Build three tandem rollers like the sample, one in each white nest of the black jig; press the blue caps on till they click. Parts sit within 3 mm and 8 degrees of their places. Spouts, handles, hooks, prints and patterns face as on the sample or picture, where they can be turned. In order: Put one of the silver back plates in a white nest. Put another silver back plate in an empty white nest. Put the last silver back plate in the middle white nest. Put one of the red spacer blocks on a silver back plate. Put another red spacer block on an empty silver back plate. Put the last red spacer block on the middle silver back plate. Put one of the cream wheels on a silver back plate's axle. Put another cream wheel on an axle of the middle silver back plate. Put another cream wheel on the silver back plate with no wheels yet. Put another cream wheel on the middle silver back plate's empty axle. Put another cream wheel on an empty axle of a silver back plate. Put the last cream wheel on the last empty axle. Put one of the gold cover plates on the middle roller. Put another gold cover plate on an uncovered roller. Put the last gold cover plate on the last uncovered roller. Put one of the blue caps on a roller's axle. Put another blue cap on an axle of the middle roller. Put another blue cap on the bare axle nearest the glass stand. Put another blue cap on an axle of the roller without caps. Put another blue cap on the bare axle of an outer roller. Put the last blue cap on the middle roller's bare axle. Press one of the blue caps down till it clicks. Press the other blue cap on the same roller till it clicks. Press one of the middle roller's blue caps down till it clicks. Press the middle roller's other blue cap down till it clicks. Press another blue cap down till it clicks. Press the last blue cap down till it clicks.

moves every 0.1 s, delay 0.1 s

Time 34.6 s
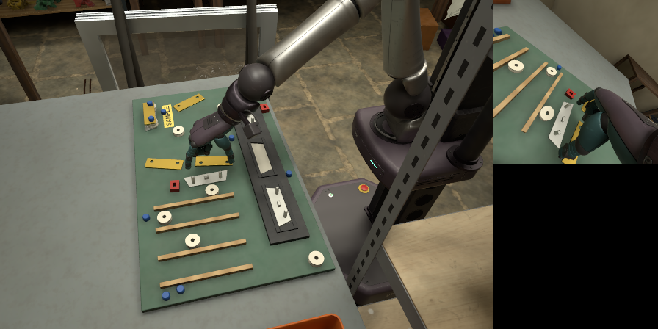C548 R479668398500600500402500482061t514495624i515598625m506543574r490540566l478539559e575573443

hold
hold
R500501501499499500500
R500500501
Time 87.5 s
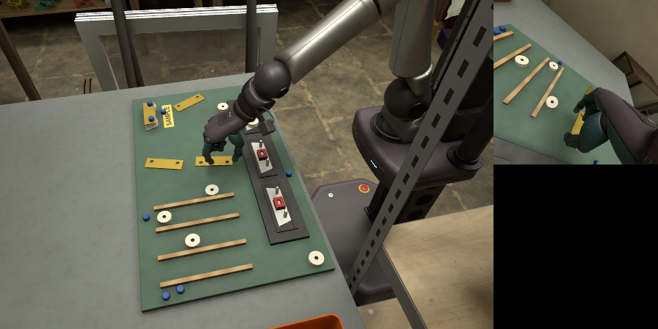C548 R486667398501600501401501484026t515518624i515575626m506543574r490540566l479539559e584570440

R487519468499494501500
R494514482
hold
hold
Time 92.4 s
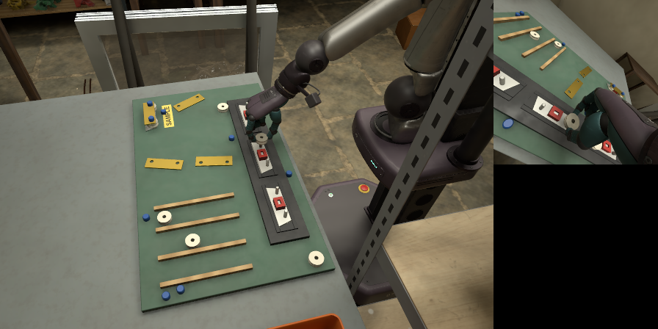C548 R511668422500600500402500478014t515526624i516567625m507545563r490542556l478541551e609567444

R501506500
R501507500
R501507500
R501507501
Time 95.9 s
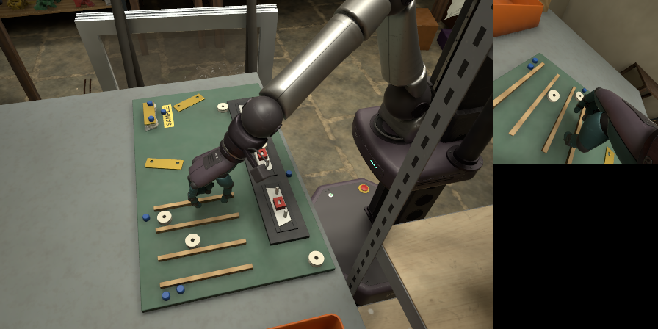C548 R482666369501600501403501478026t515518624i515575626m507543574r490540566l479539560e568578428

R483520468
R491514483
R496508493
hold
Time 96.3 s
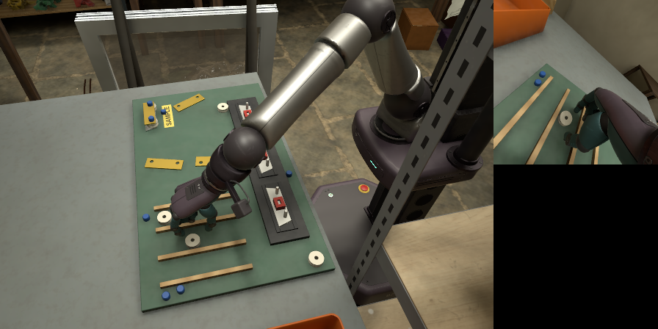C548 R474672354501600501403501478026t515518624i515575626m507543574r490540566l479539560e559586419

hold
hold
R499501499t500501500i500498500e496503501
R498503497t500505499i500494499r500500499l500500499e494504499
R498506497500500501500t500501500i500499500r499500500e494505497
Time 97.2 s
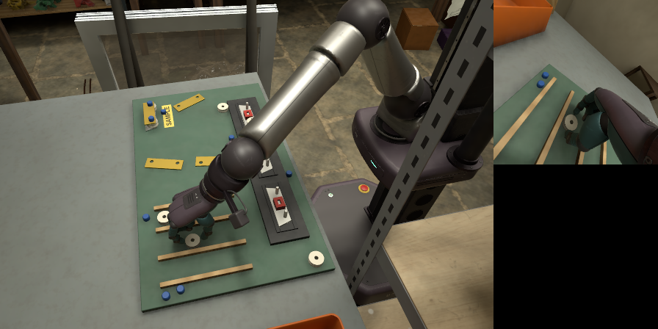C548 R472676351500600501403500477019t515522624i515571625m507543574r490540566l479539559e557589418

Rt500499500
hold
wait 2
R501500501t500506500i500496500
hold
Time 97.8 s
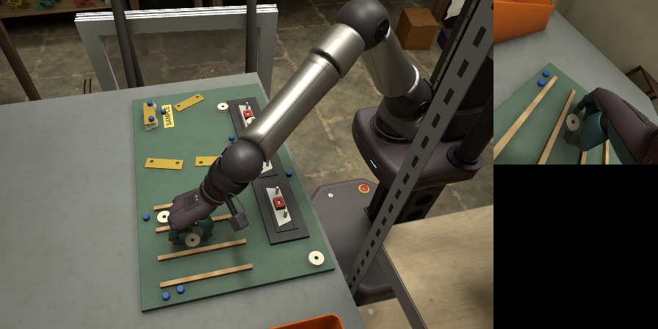C548 R472677351500600501403500478022t515521625i515573625m507543574r490540566l479539559e557589417

Ri500496500
Rt500505500i500496500
Rt500503499i500497499
Rt500507498i501493498m500500498r500500498l500501499
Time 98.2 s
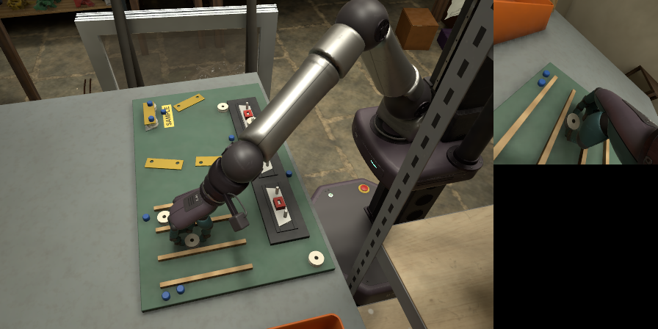C548 R472678351500600501403500478016t515526625i515570625m507543574r490540566l479539559e557589417

R500497501t500511497i501489497m500500497r500500497l501500497
R501494501m500500497
R503488503499500500500m500500497r500500497l501501497
R507483505m500500497r500500497l501500497
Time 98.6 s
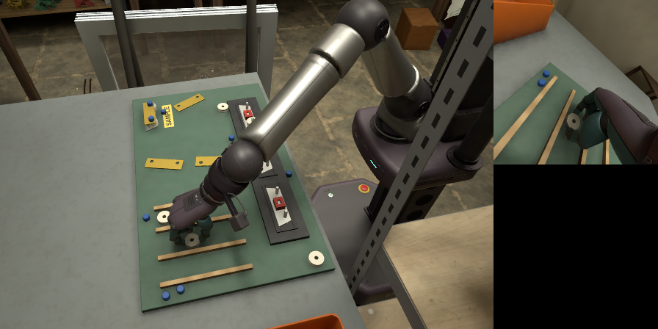C548 R472677351500600501403500477014t515527624i515568625m507543571r490540564l479539557e557589417

R517474512t501511497m500500497
R528468520m500500497r500500497l500500498
R542471528
R552480535t501510498m500500497r500501497l500501498
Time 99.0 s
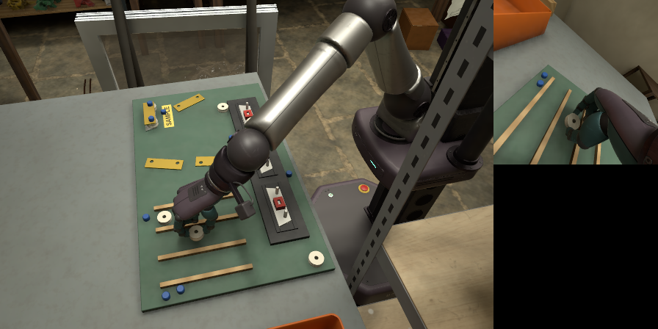C548 R476671354500600500403500478014t515527624i515568625m507543568r490540560l479539554e561584421

R559490539
R561496541
R561499542i502490498m500501498r499501498l500501499
R561500542
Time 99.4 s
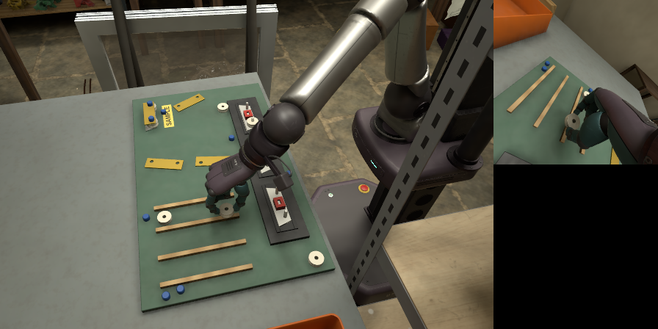C548 R491666364499600500403499477014t515527624i515568625m507543565r491541558l479540552e577574430

R558500540
R554500536
R543502529m500501499r500502499l500501499
R531504521
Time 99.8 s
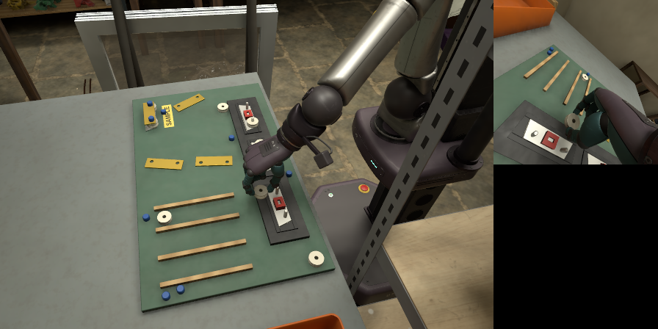C548 R512666378499600499403499478014t515527624i515569625m507544563r490541557l479541551e595568438

R518504512
hold
hold
R501500501
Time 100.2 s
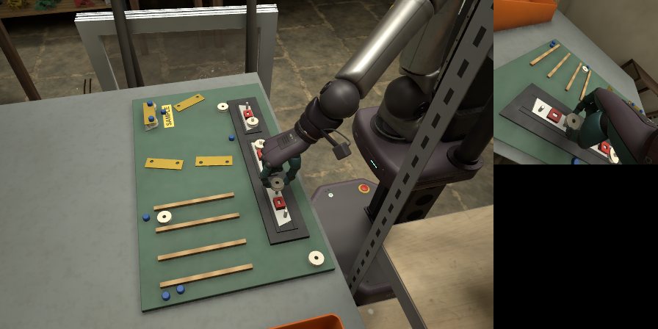C548 R520667383499600500403499478015t515527624i515569625m507545562r490543556l478542551e602567442

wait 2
R501501501
R501502501
R502503501500500499500
R501503501
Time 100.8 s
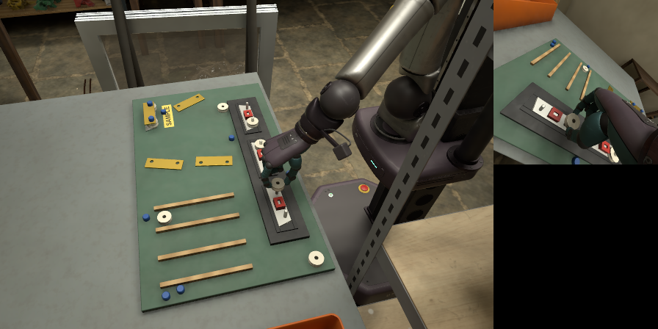C548 R520667383500600500403500478015t515527624i515569625m507545562r490543556l478542550e602567442

R501504501
R500504501
R501504501
R501505501
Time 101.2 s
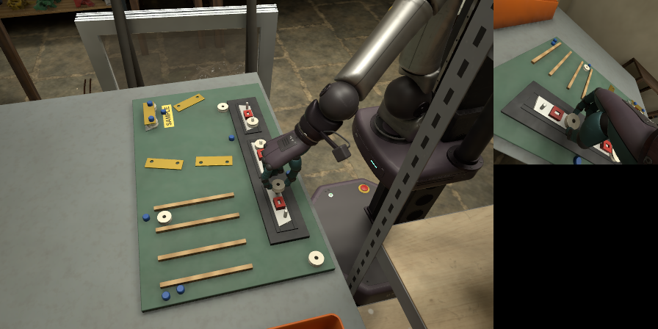C548 R520669383501600500403501478015t515527624i515569625m507545562r490543556l478542550e601567441

R501506501
R500506501
R500507501
R500507501
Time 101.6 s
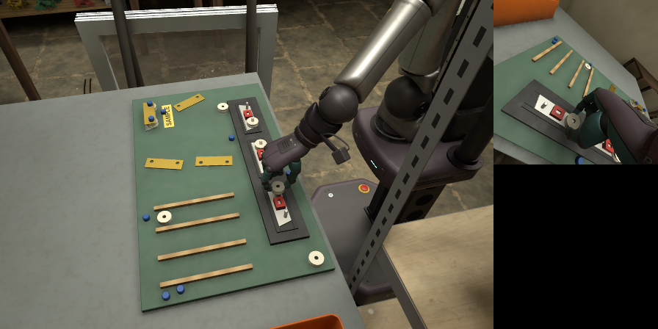C548 R520670383501600500403501478015t515527624i515569625m507545562r490543556l478542550e600567441

R501507501
R501507501
R501506501
hold
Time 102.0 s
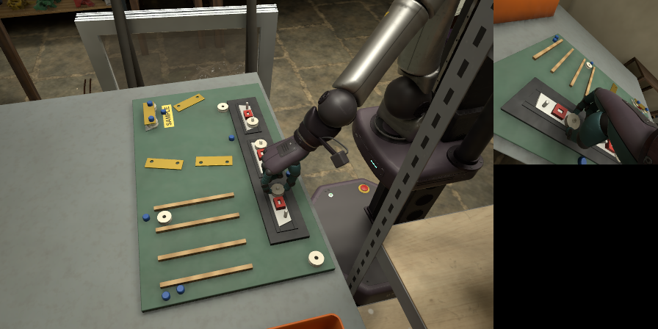C548 R520673383501600500403501478015t515527624i515569625m507545562r490543556l478542550e598567440

hold
hold
hold
R500499501t500505499i501495499
R500498501t499500500i500499500
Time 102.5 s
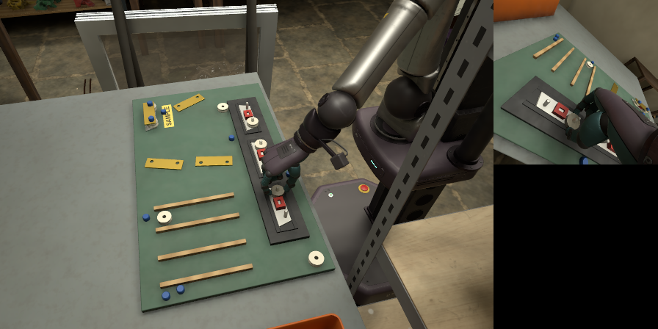C548 R520674383501600500403501478015t515527624i515569625m507545562r490543556l478542550e598567439

R500496501t500498500i500502500
R500494501t500496500i500504500
R500489501t500492500i500507500m500499503r500499502l500499501
R499484500m500499506r500496503l501497503
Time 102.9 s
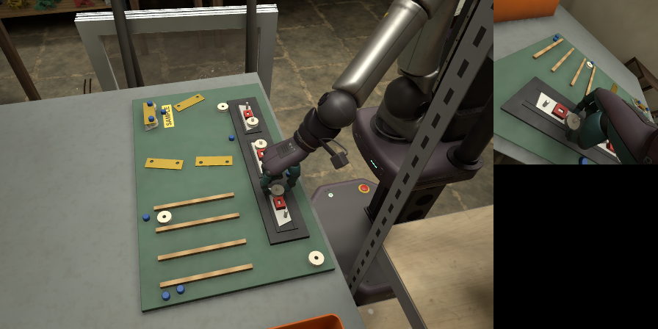C548 R520673383501600500403501478018t515525624i515571625m507545562r490543556l478542550e598567440

R491480499500499501500i500502500r500499505l500498504
R480480496500498501500t500499500m500500506r500499504l501498506
R462485493500497500500m499500506r500502505
R447492489500496500500r500499505l501500504
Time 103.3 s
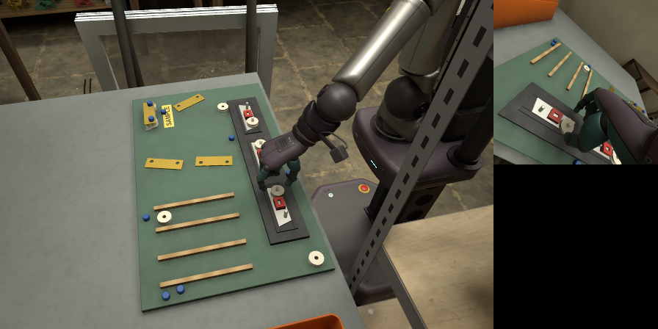C548 R518668382500600500403500477026t515518624i515575625m507544569r490541560l478540555e599567441

R435497486500495500500m500499503r500499504l500500502
R430499485500495500500l500500502e441516489
R427499485499494501500r500500501
R426499485499494501500m500500501
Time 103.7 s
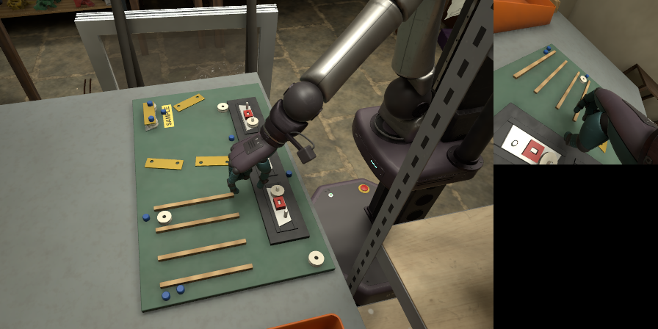C548 R500666378501600500404501472025t515519624i515575625m506543574r490540565l478539559e585570436

R426499485499494501500
R427500484499495501500
R431506486500495501500
R436513487500495501500
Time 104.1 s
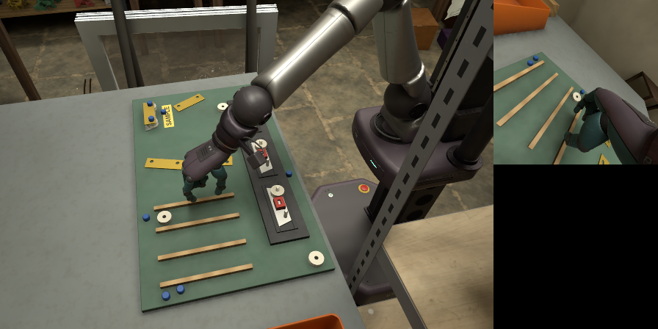C548 R479666373501600500406501466025t515519624i515575625m506543574r490540566l479539559e565579434

R449519490
R464520493
R480514496499499501500
hold
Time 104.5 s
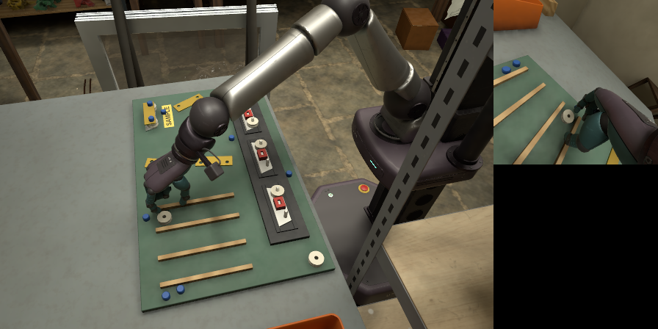C548 R459670369501600500408501462025t515519624i515575625m506543575r490540566l479539559e550590431

R497502500
hold
hold
hold
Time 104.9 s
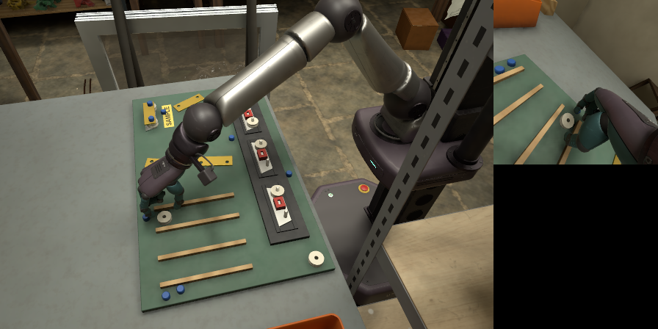C548 R455673368500600500408500461025t515519624i515575625m506543575r490540566l479539559e548592431

R500501499t500503500i500498500
R499503497t500507499i500494499m500500498r500500499l500500499
R499507497500499500500t500502500i500499500m500500499r500500501l501500500
R499509497t500506499i500495499m500500499r500500499l500500499
R500510499t500498501i500501501m500500501r500500501l500500501
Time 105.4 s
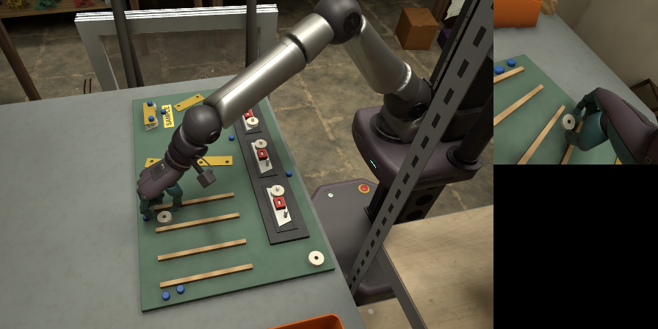C548 R455674367500600500408500461019t515523624i515571625m506543573r490540566l479539559e547593430

R501508500500500500500t500498500
R501505501
hold
hold
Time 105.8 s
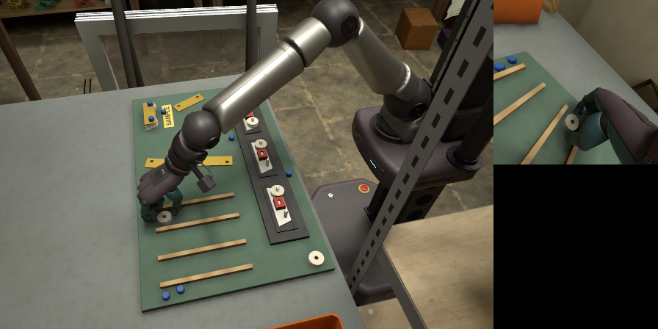C548 R455677367500600500408500461021t515521624i515573626m506543574r490540566l478539560e546594429

hold
hold
Rt500505500i499494500
R501500501
Ri500494500
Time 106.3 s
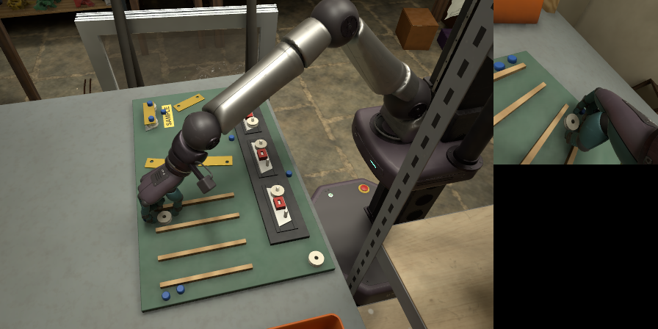C548 R455678367500600500408500461018t515523624i515570626m506543574r490540566l478539560e546594429

Rt500504500i500493499
Rt501502500i501495499r500500499l501500499
Rt501507499i501491498m500500498r500500497l501500498
R501497501t501511497i502488497m500500497l501500497
R501494501m500500497r500500497
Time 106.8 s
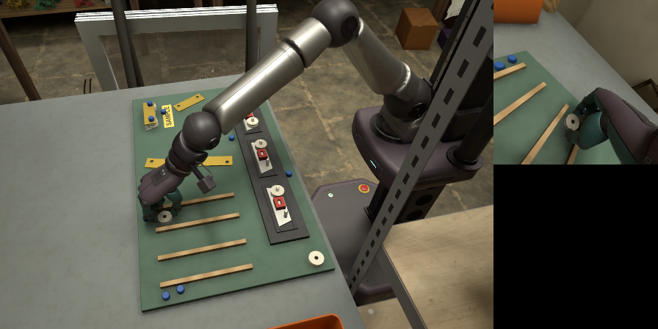C548 R455678367500600500408500461015t515525624i515567626m507543573r490540565l479539559e546594429

R503488502t501513497i502488497m500500497r500500497l501500497
R507482505m500500497r500500497
R518473512m500500497r500500497l501500498
R531468521m500500497r500500497l500500498
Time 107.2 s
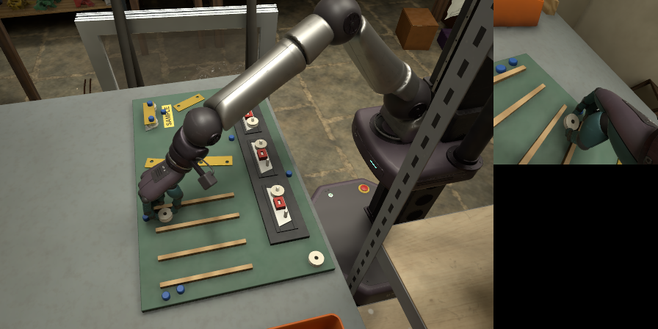C548 R456674367500600500408500461014t515525624i515566626m507544569r490540561l479539555e548593430

R545471530
R555481536t501512498m500500497r500501497l500500498e547462527
R561491540e551465527
R564497541m500500497l500501498e554468525
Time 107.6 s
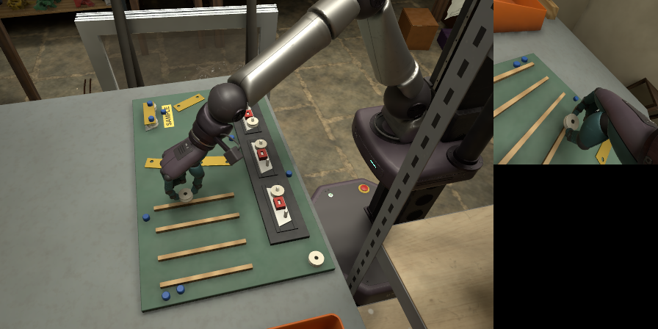C548 R467666375499600500408499461014t515525624i516566626m507544567r490540559l479539553e559582436

R565499541e557472522
R565500541t501512497m500501498r499501499
R564500541501501499500
R564500541m500501499l500501499
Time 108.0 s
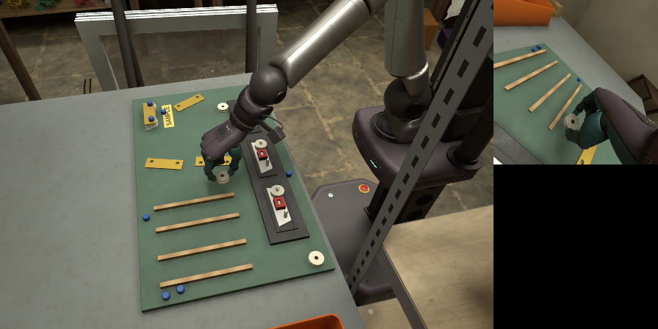C548 R490666389499600500408499461014t515525625i516566626m507544563r490541557l479540552e577572444

R561500540r500501499
R557500537
R545503529
R532505521
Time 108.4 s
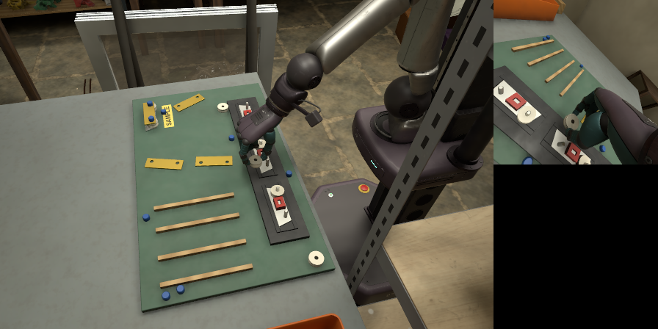C548 R509666401500600500408500462015t515526624i516566626m507545563r490542556l478541551e599567446

R518504512
hold
hold
R501500502
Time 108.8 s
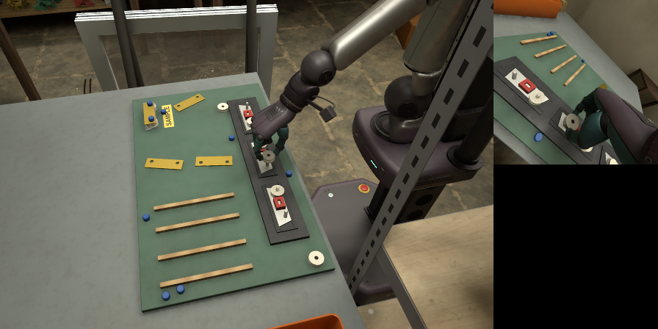C548 R515667405500600500408500462015t515526624i516566626m507545563r490542556l478541551e608567445

hold
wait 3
R500501501
R499503501
R499504501
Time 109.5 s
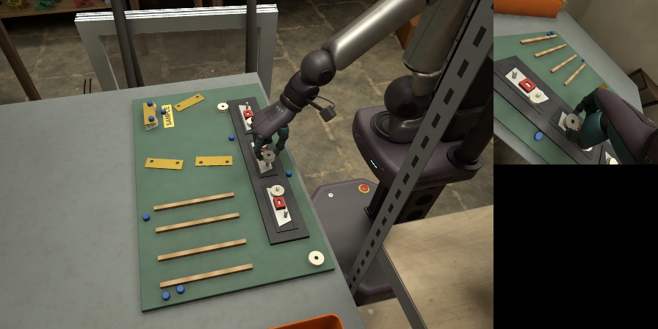C548 R515667405500600500408500462015t515526624i516566626m507545563r490542556l478541551e608567445

R500504500
R500504500499500501500
R501504500
R501505501
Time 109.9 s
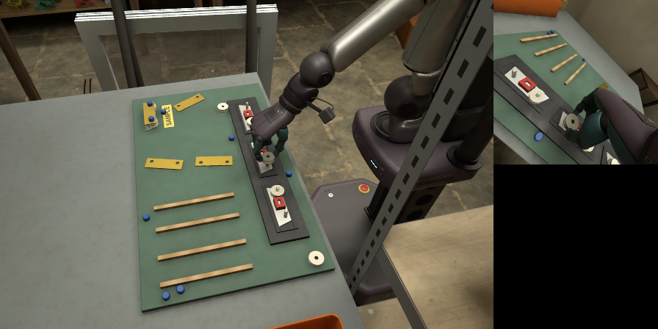C548 R515668405500600500408500462015t515526624i516566626m507545563r490542556l478541551e607567445

R501506501500500500500
R500507501
R500507501
R500507501
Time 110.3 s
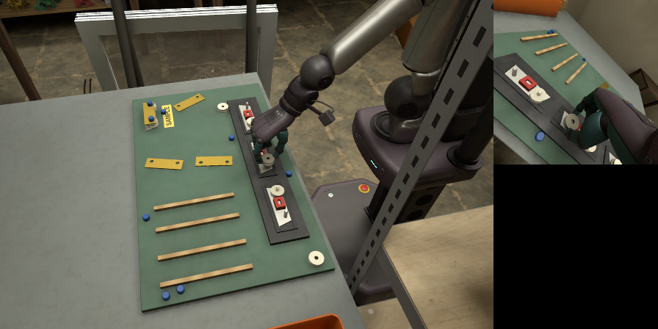C548 R515670405500600500408500461015t515526624i515566626m507545563r490542556l478541551e606567445

R501507501
R501507501
R501506500
hold
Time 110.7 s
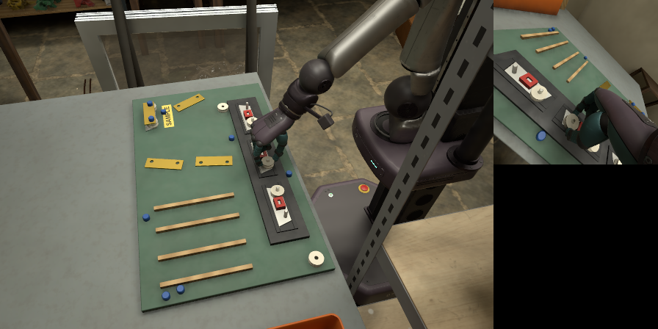C548 R515673405500600500408500462015t515526624i515566626m507545563r490542556l478541551e604567446

hold
hold
hold
R500499501t502509498i501491498r500501500l500501500
R500498501t500503499i500497499r500501500l500501500
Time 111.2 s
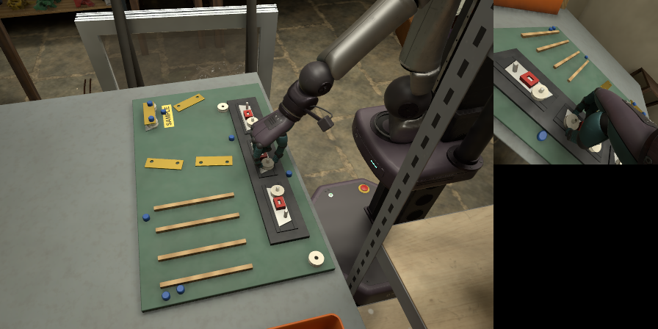C548 R515674405500600500408500461015t515526624i515566626m507545563r490542556l478541551e603567446

R500497501t500499500i500501500r500499500l500499500
R501494501t499497500i500503500r500499500l500499500
R501490501t500495500i501505500
R501485500500499500500t500492500i500509500m500499505r500499504l501499503
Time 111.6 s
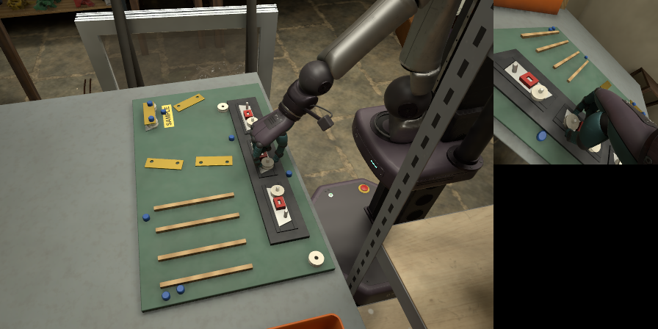C548 R515673405500600500408500462018t515524624i515568626m507545563r490542556l478541551e603567446

R503481494500497500500t500495500i500506500m500499506
R505480487500493500500t500498500m500500506r500499507l501499506
R509485475500488500500m500500506r500499505
R513492464500483500500m500500506r500500504
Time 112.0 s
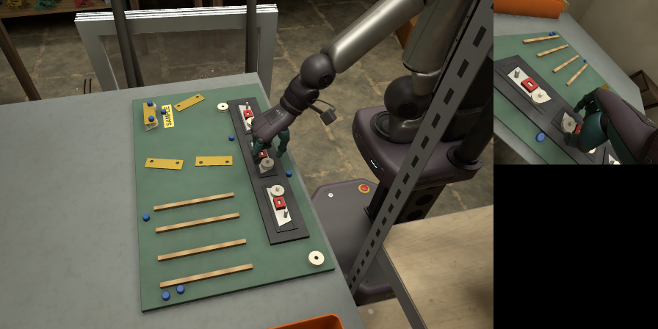C548 R515668404500600500409500459027t515518624i515576626m507544568r490541560l479540554e607567445

R517496455500478500500r500500502l500500502
R519499450500476500500r500500502l500500502
R520499448499475500500
R520500447499474499500
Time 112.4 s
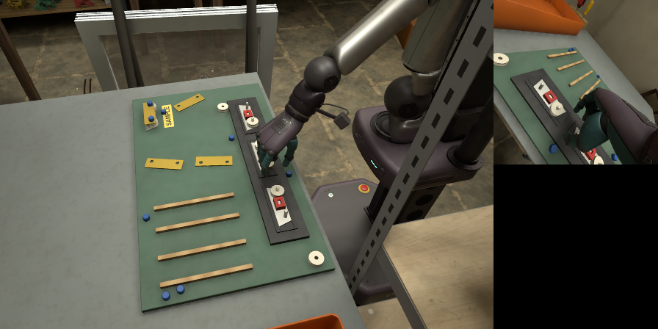C548 R520666391500600501419500441026t515518624i515576626m507544574r490540565l478539558e606567445

R520500447499474499500l500500501
R519500447500474500500e464504505
R520499447500474500500
R520499447500474500500
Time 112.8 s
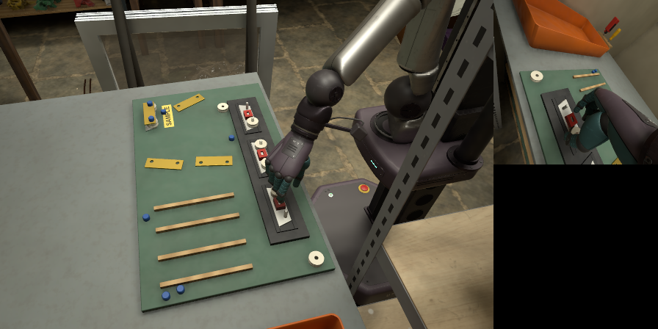C548 R526666374500600500439500421026t515518624i515576626m507544574r490540566l478539559e597567446

R520499447499474500500
R519501448499475500500
R519507450499476500500
R517514455499478500500
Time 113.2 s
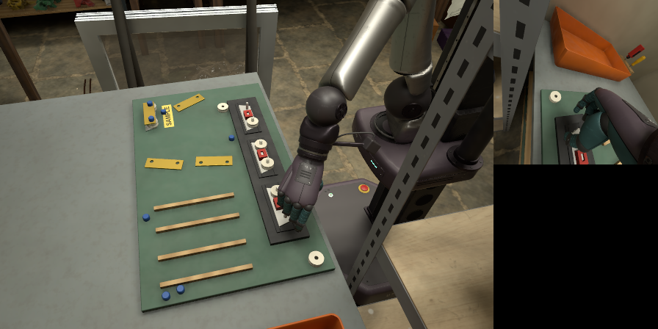C548 R532666357500600501464501407026t515518624i515576626m507544574r490540566l478539560e584570446

R514519465499483500500
R510519475500488500500
R506514487500493500500
hold
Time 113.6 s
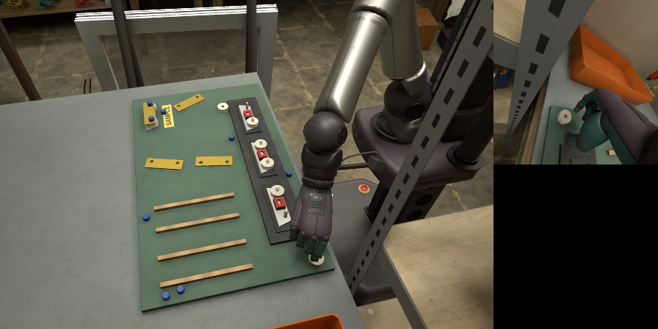C548 R537671344500600501485501401026t515518624i515576626m507544574r490540566l478539560e571575441

hold
hold
hold
R502501498t500503499i500496499
R503503496499500500500t500508499i500492499m500500498r500500498l501500498
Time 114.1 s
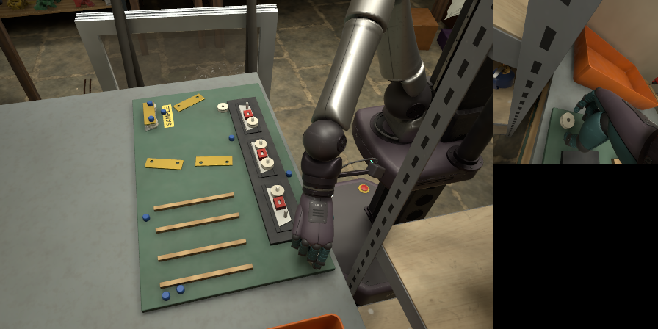C548 R537673342500600501488501401026t515518624i515576626m507544574r490540566l478539560e568576440

R504507496t500502500i500497500m499500500r500500501l501500500
R503509498t500505499i500495499m500500499r500500499l500500499
R502509499t500498501i500503501m500500501r500500501l500500501
R501507500m500500501
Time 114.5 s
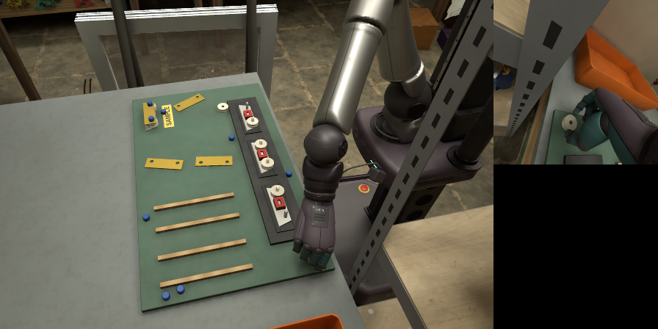C548 R538676341500600500488500401018t515524624i516570625m506544573r490540565l479539559e567577438

Rt500497501
R501502501
hold
hold
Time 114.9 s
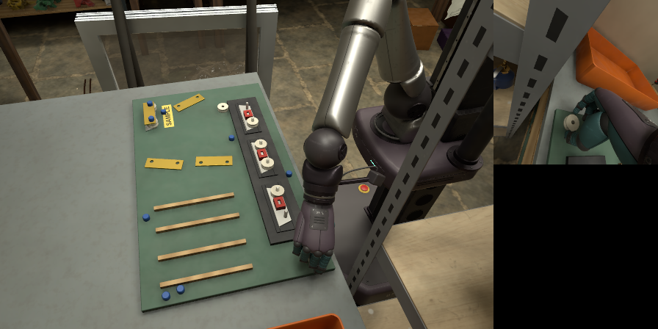C548 R538677341500600500488500401022t515521625i516573626m506544574r490540566l479539559e566578438

hold
Rt500506500i499493500
R501500501
Rt500506500i500492499
Rt500501500
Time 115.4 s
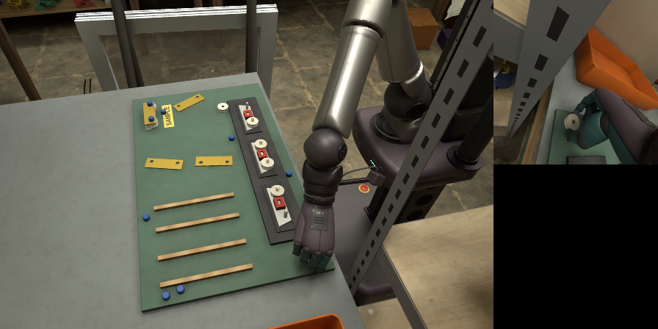C548 R538678341500600500488500401016t515525625i515569626m506544574r490540566l479539559e566578438

Rt500505499i501492498m500500499
Rt501510497i502489497m500500497r500500497l500500497
R500497501t501513497i502487497
R500494501m500500497l501500497
